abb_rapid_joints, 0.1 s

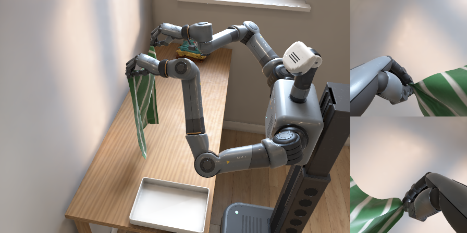R joints 98 76 -70 115 41 -67 73, 657 -157 533, 66 -7 -75, 75 1 66, 0, tips 18 45 121, 24 57 125, 6 55 125, -13 49 121. L joints 69 31 -22 102 18 -80 34, 683 86 533, 67 -6 -74, -73 16 -67, 0, tips 15 -45 121, 24 -54 124, 6 -55 123, -13 -51 121. Torso joints 676. Base. Camera 338 1048 1208, 14 -74 -66, -98 -19 1
T_ROB_R: MoveAbsJ [98.0,76.3,-69.8,114.6,40.6,-66.9,73.1], vmax, fine, tool0;
T_ROB_R: g_MoveTo 0.0;
T_ROB_R: Set_thumb [17.7,44.7,120.9];
T_ROB_R: Set_index [24.4,57.4,125.2];
T_ROB_R: Set_middle [5.6,54.5,124.7];
T_ROB_R: Set_ring [-12.7,48.5,121.3];
T_ROB_L: MoveAbsJ [68.6,31.0,-21.7,101.7,18.0,-79.9,34.4], vmax, fine, tool0;
T_ROB_L: g_MoveTo 0.0;
T_ROB_L: Set_thumb [15.5,-44.9,121.0];
T_ROB_L: Set_index [24.1,-54.1,123.8];
T_ROB_L: Set_middle [5.6,-54.8,123.3];
T_ROB_L: Set_ring [-12.9,-51.1,121.2];
Set_torso [675.5];
Set_base [0.0,0.0,0.0];

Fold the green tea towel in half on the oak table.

T_ROB_R: MoveAbsJ [98.0,76.9,-69.5,115.4,40.8,-67.1,73.2], vmax, fine, tool0;
T_ROB_R: Set_thumb [21.9,71.0,106.3];
T_ROB_R: Set_index [22.4,35.6,114.9];
T_ROB_R: Set_middle [5.6,43.5,119.5];
T_ROB_R: Set_ring [-12.8,48.5,121.4];
T_ROB_L: MoveAbsJ [68.7,31.1,-21.6,102.3,17.9,-80.4,34.6], vmax, fine, tool0;
T_ROB_L: Set_thumb [22.0,-71.8,105.8];
T_ROB_L: Set_index [22.3,-37.2,115.9];
T_ROB_L: Set_middle [5.6,-47.2,119.2];
T_ROB_L: Set_ring [-13.0,-51.0,121.2];
Set_base [0.3,0.0,0.0];
